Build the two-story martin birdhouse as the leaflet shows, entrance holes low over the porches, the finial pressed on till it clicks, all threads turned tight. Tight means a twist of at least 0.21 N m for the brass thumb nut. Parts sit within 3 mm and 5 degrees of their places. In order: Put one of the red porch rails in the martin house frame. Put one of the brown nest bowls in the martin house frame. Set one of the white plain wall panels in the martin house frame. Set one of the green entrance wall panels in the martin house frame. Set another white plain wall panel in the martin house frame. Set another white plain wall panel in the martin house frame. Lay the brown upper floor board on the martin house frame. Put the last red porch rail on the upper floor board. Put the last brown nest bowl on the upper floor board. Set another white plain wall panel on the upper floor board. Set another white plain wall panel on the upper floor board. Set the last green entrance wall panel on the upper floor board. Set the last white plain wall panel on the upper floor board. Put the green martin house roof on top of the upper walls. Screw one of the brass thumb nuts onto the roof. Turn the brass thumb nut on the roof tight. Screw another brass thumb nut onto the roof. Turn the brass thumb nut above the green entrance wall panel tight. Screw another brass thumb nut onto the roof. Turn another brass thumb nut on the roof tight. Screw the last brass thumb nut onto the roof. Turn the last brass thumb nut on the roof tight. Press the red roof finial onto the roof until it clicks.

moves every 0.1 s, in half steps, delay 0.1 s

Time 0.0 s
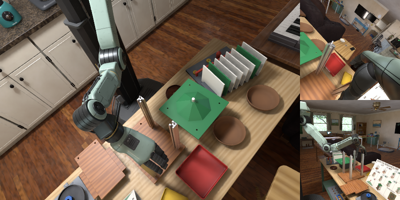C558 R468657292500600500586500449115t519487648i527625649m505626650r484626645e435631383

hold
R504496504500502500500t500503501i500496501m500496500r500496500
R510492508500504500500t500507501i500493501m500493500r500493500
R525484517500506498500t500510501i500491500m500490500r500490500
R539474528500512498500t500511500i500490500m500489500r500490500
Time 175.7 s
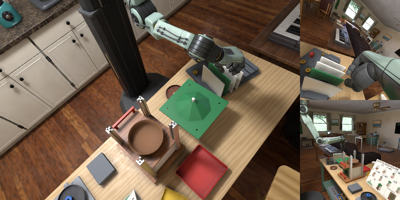C558 R559669388506600506594492533013t520540649i527572650m505572649r484573646e473618435

R560550593500478510500
R550544584500480508500
R539536568500486506500
R522526547500490504500
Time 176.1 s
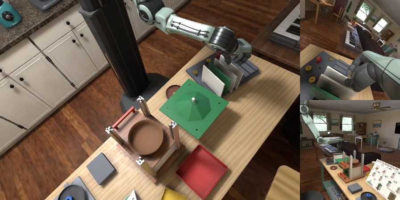C558 R570679407498600506588499547013t520540649i527572650m505572649r484573646e480616438

R511514528500494500500
R505506512
hold
R500500500500500500500
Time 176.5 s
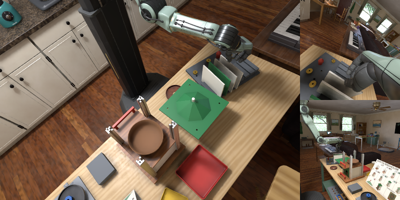C558 R571681410497600506587499549013t520540649i527572650m505572649r484573646e481616439

R500500500
hold
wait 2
R498510498
R496522498502500500500
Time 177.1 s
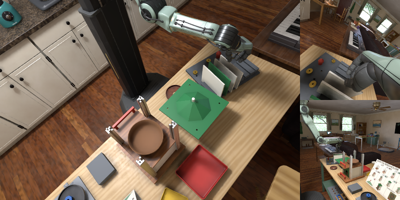C558 R571681410497600506587499549013t520540649i527572650m505572649r484573646e481616439

R498532498
R502536500
R502532500
R502524500
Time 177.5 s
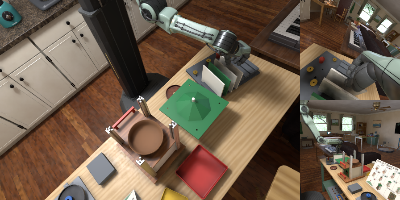C558 R571687410497600507587499549013t520540649i527572650m505572649r484573646e482616438

R500512500
R500504502
hold
hold
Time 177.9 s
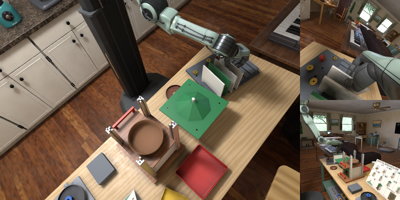C558 R571690410497600507587499549013t520540649i527572650m505572649r484573646e482616438

Rt500509500i500495500m500494500r500494500
hold
Rt500508499i500494499m500493498
Rt500505499i500494499m500493498r500498500
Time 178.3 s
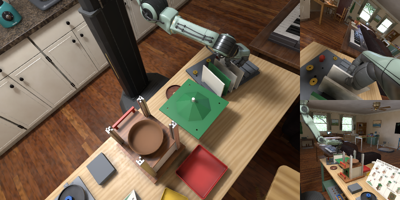C558 R571690410497600507587499549004t520545649i527569650m505568650r484569646e482616438

Rt501508497i500492497m500491496r500497499
Rt501510496i500491497m500491496r501496499
Rt501512496i499490496m501490495r500498499
Rt501516494i499490496m501490494
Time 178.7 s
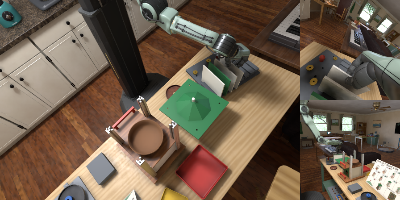C558 R571691410497600507587499549001t519544649i528565649m505565649r484565645e482616438

Rt502521493i499490496m502491495r500501500
hold
hold
R500488500
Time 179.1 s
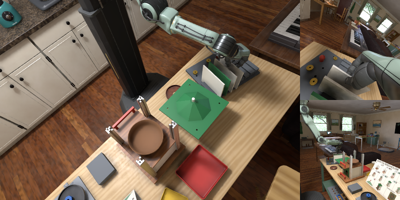C558 R571691410497600507587499549000t520545649i527564649m507564648r484566645e482616438

R500476500
R500460500
R500446498
R502444494502500498500
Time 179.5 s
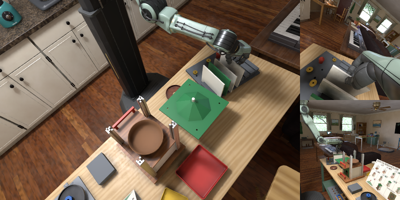C558 R571682410497600507587499549000t520545649i527565649m507564648r484566645e481616439

R505448486502502496500t500507498i500497499m499498499
R511444467504506492500t500511497i500495498
R516434447505508488500t501515496i500493497m499497498
R515426427505512484500t501519494i500491496m499495497
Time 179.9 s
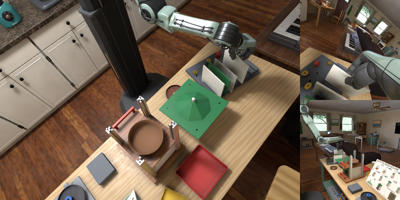C558 R573671405503600509588494547002t520545649i527565649m506565649r484566645e481616437

R510424413503516482500t501520494i500490496m499493497
R502424406501518484500t501521492i499490496m500491496
R494428404501518488500
R484434401500520492500
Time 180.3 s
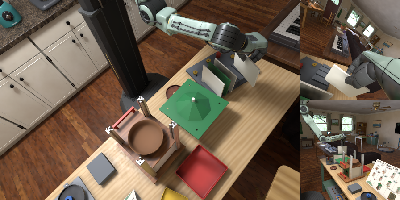C558 R575652383517598510592480534000t520546649i527566649m504565649r484566645e482611426

R474440401498522496500
R464442402498524498500
R456446402498524498500
R448450404496524500500
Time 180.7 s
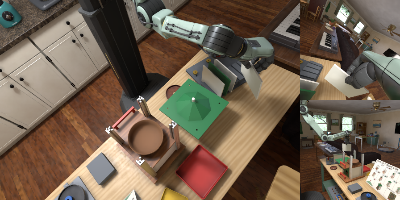C558 R568640361521598505596478517000t520546649i527566649m504565649r484566645e480607417

R444450406496524502500
R440454409496526504500
R436454411496526504500
R428456413498526504500
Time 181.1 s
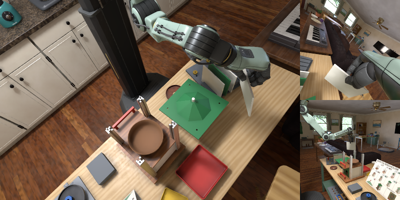C558 R555629340520598499598480499000t520546649i527566649m504565649r484566645e475604409

R424456415498526504500
R420460419496526504500
R419460424496526504500
R415462428498526504500
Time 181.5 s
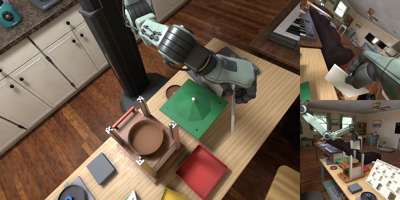C558 R537620322517598494596483480000t520546649i527566649m504565649r484566645e470600402

R413462430498526504500
R407462434498526504500
R401466438500528504500
R397470444502528504500
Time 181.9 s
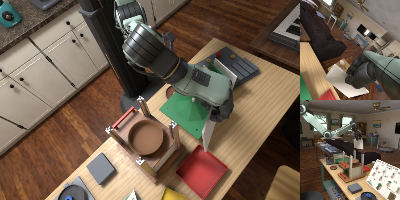C558 R516612307513599491590485460000t520546649i527566649m504565649r484566645e462596395

R394474455504526506500
R390482467508526506500
R393490477510524504500
R405500490512520503500
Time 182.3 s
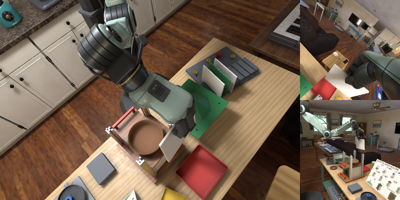C558 R492608299509599495581490443000t520546649i527566649m504565649r484566645e453594391

R424504499514516503500
R450504504510510502500
R472502505506506502500
R488502503
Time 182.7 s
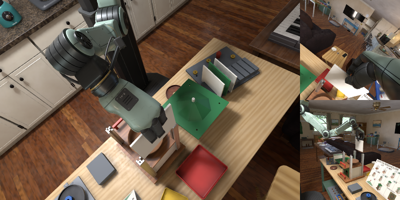C558 R480609299508600501576495436000t520546649i527566649m504565649r484566645e448593390

R496500500
hold
hold
hold
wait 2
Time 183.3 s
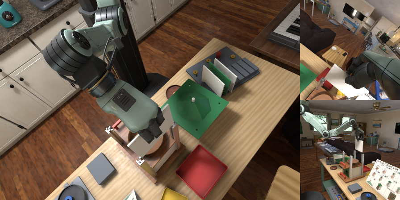C558 R479609299507600502576496435000t520546649i527566649m504565649r484566645e447593390

R502502502500500502500
R502506502
R500512502498498504500
R500516502498496506500
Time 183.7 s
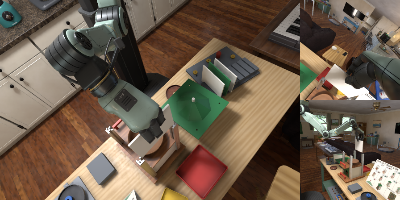C558 R479611299505600502576497435000t520546649i527566649m504565649r484566645e448594391

R502516502498498506500
R502514500
R502514500
R500514500
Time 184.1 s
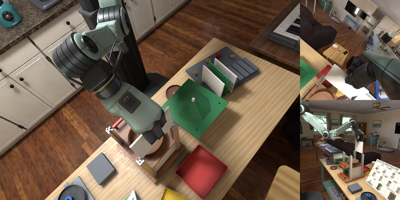C558 R480614299502600501577499436000t520546649i527566649m504565649r484566645e449595392

R500512502
R500510502
R500506500
hold
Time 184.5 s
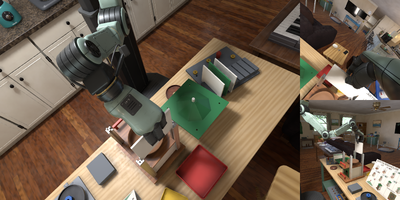C558 R480617300502600501577499436000t520546649i527566649m504565649r484566645e449595393

hold
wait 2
R500506500
R500518500
R500536502
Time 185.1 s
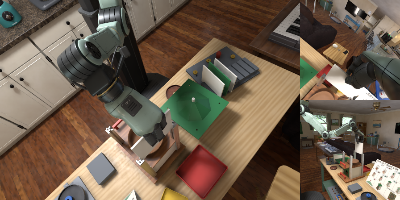C558 R480619299502600501577499436000t520546649i527566649m504565649r484566645e449596393

R500552502
R500566500
R500572500
R500574502
